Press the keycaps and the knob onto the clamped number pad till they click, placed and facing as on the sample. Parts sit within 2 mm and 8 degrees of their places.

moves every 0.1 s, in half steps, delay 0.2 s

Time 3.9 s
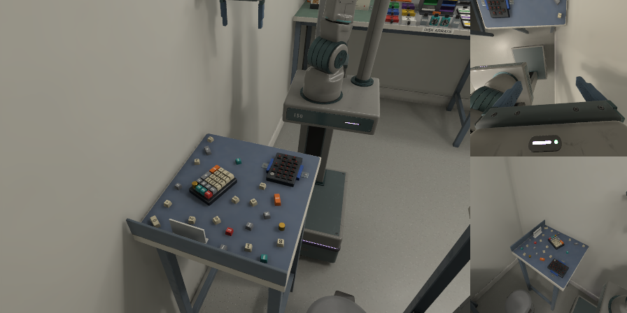C542 R499592512500600500405500531110e584529536

hold
R507492490500498500500
R517480472497496500500
R532478445494494503500
R548484422492490503500
R558492404490488502500
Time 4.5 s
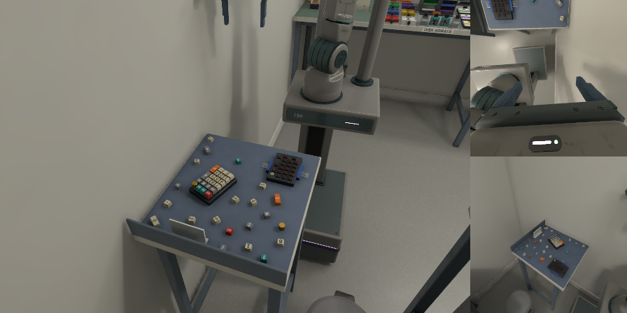C542 R501590508499600498404500529110e585529536

R561498398490488502500
R562500397490488502500
R562500397487488502500
R562502397487488502500
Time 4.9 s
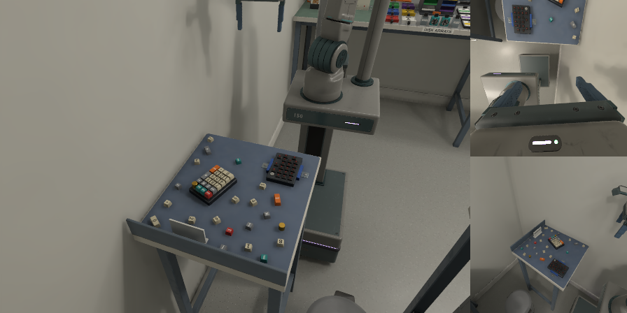C542 R514588488498600492402500521110e589530540

R561506398489488500500
R550508413492490500500
R536508438492492500500
R521504465494494500500
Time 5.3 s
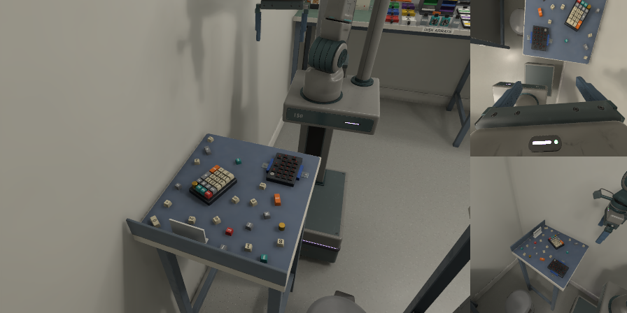C542 R527589467498599484401500513110e589531541

R509500487
hold
hold
hold
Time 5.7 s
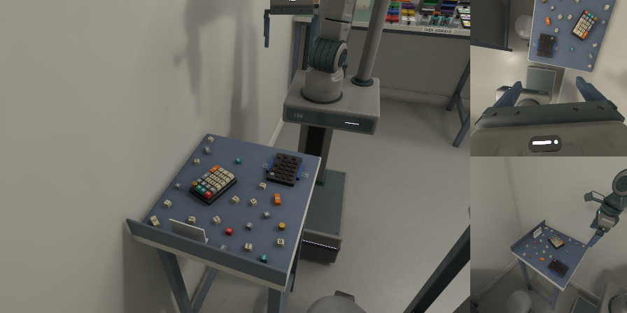C542 R531590461498598481400500509110e588530540

hold
B502500498
B511500488
B526499470
R497502494 B541498452
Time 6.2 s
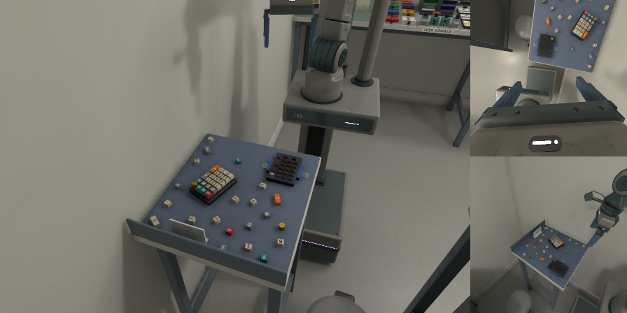C542 R530590461498598481400500510110e588530540

B550497443
R496502499 B549498446
B540498456
B524499474
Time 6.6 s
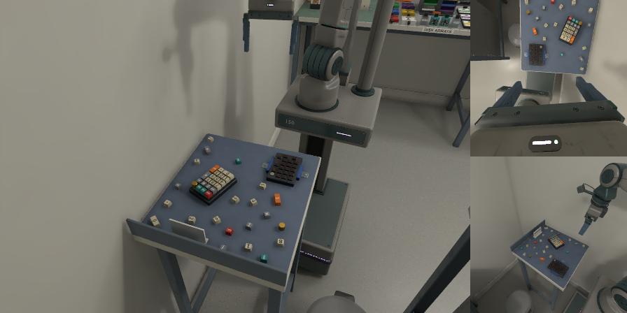C542 R514590452495598482403500523110e583530525

hold
R505498503
hold
hold
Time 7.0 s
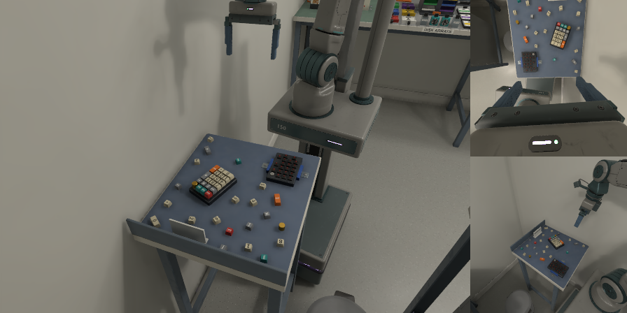C542 R505590448494598482405500530110e577530514

hold
hold
B500500500
R500506500
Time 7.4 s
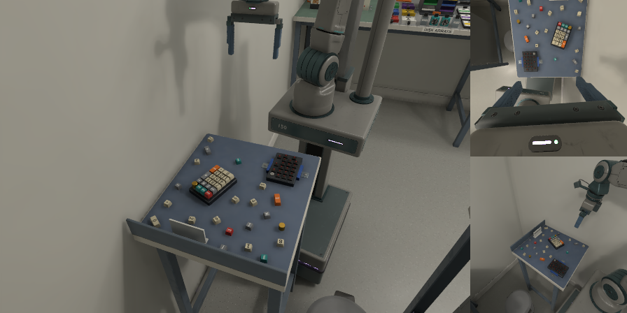C542 R505590449494598482404500529110e578530514

R500516500e500516500
R500530500e500534500
R500542500e500544500
R500550500e500544500
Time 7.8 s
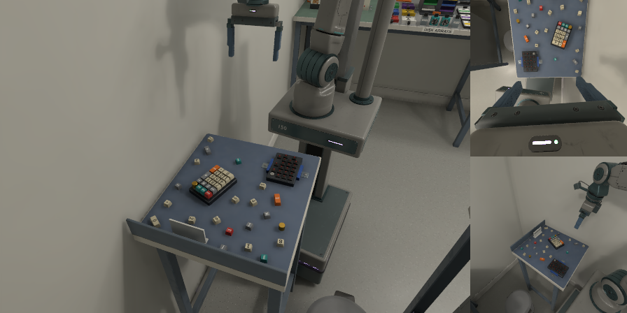C542 R505592449494598482404500529110e578531514

R500554500e500544500
R500548500e500544500
R500542500e500544500
R500544500e500544500
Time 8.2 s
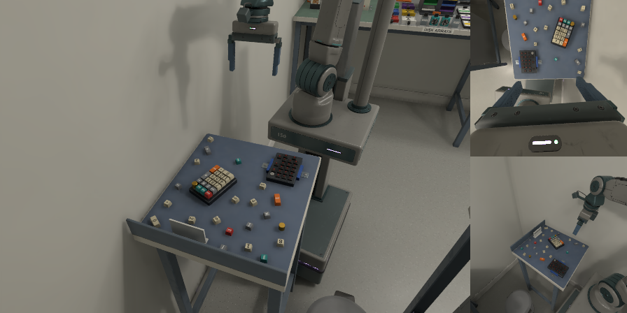C542 R505603449494598482404500529110e578540514

R500546500e500544500
R500544500e500544500
R500542500e500544500
R500540500e500544500
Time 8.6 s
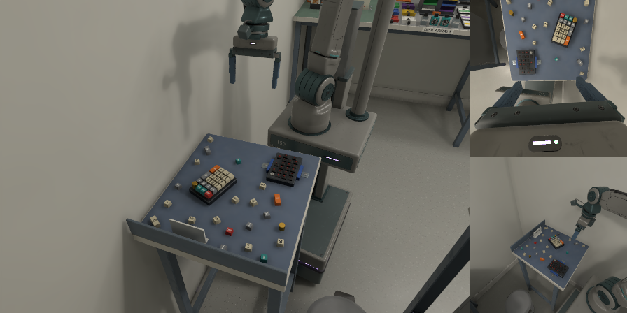C542 R505612449494598482404500529110e578550514

R500540500e500544500
R500542500e500544500
R500544500e500544500
R500542500e500544500
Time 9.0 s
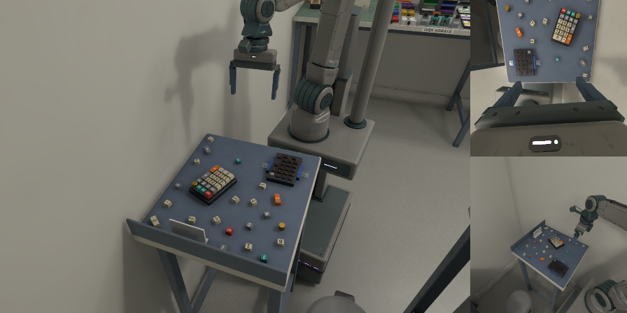C542 R506621449494598482404500529110e578559514

R500534500e500544500
R500522500e500534500
hold
hold
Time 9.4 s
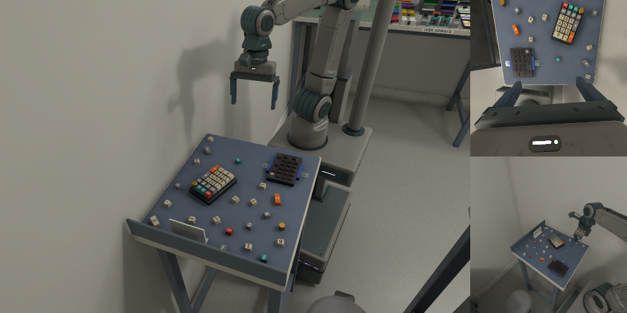C542 R505629448494598482404500529110e578568514

hold
hold
R499500497500500500460
R499496486500498500460
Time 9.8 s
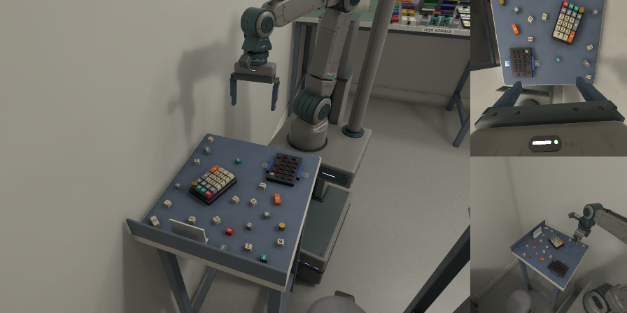C542 R506630448494598482404500529110e578570514

R499494467500498500460
R499494439497496501460
R501496417497496501460
R503498406497494501460
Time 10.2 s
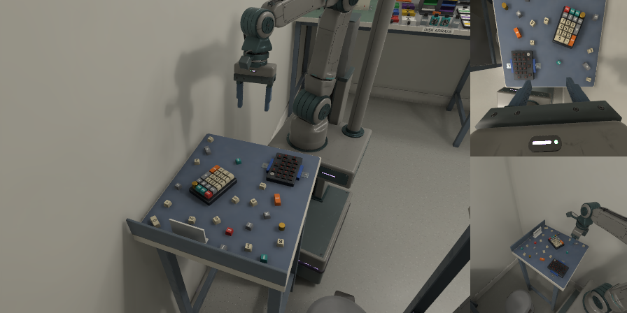C542 R505629444494598482404500528070e576570513

R502500403495494501500
R501504405495494501500
R501508405495494501481
R501520402
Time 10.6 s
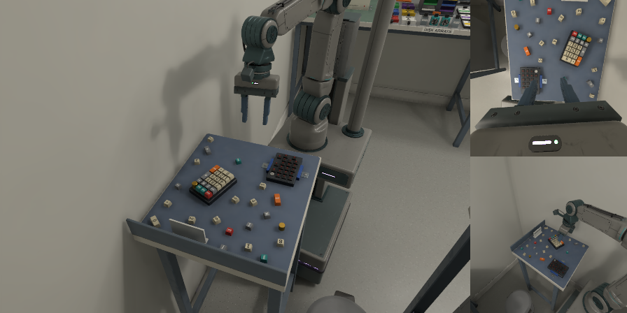C542 R506628424494598479403500524032e567568505

R502532403496496500500
R502548403496494500500
R501562405495494501500
R501576405495494501500
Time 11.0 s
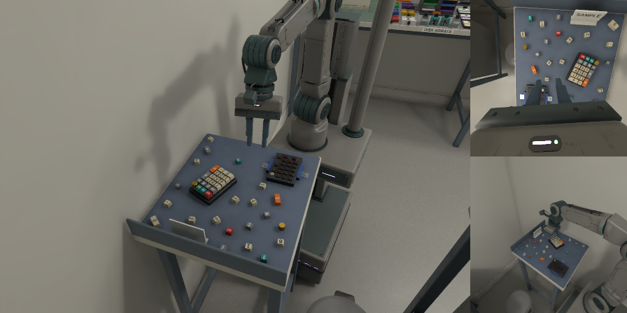C542 R507633404495597477402500521027e558568494

R502586403495494501500
R501592402
R502594403496494502500
R501588405495494501500
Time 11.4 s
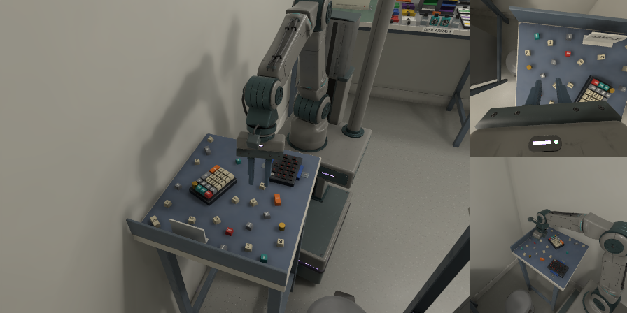C542 R507650384496596474401500517027e547572479

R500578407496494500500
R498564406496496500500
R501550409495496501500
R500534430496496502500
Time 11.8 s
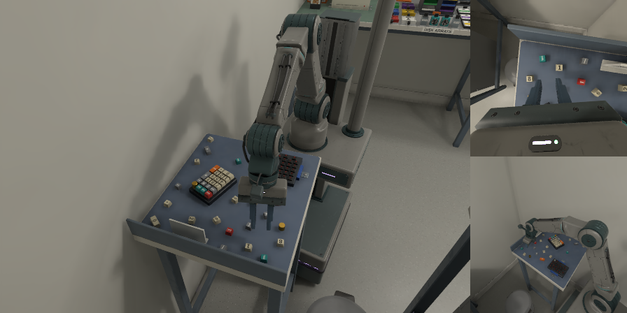C542 R508667363497596472401500513027e538580461

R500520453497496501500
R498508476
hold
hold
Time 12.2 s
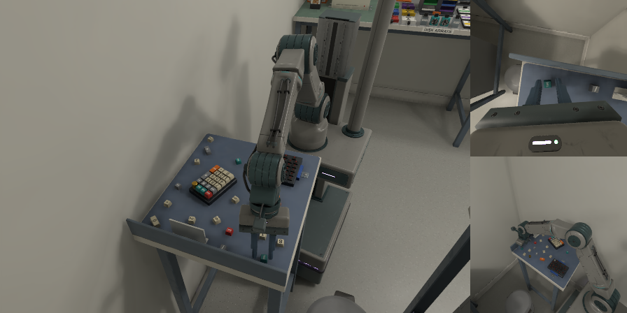C542 R508674350497595470401500510027e534589448

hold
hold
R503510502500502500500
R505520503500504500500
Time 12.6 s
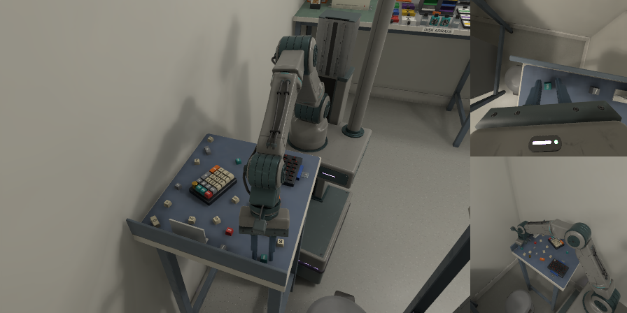C542 R508674350497595469400500510027e534590448

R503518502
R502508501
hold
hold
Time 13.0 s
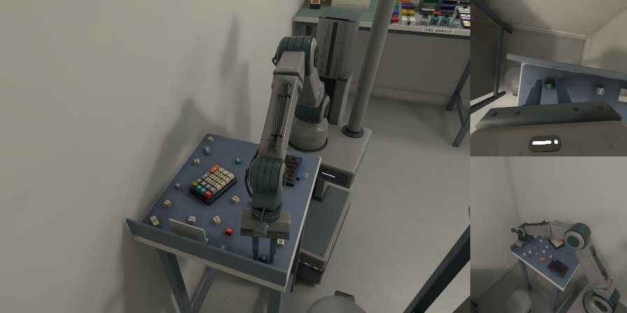C542 R509677350496595469401500512027e535590447

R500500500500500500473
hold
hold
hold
